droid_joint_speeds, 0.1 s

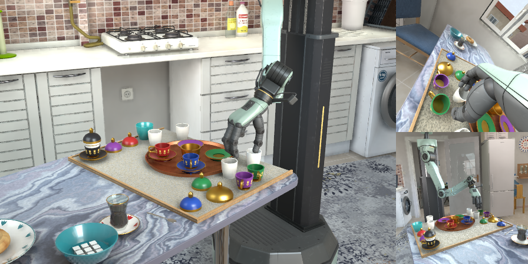R joints -54 15 104 -33 -96 50, 480 372 103, 2 0 -100, 99 -12 2, 58, tips 19 18 149, 31 95 150, 8 95 150, -13 48 79. Torso joints 616. Base. Camera 1379 1518 671, -50 -80 -33, -85 53 0

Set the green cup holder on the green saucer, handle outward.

[-0.25, 0.18, -0.40, -0.23, -0.16, 0.62, 0.50, 0.000, 0.000, 0.000, 0.000, 0.000, 0.000, 0.000, 0.000, 0.000, 0.000, 0.000, 0.000, 0.000, 0.000, 0.000, 0.00]
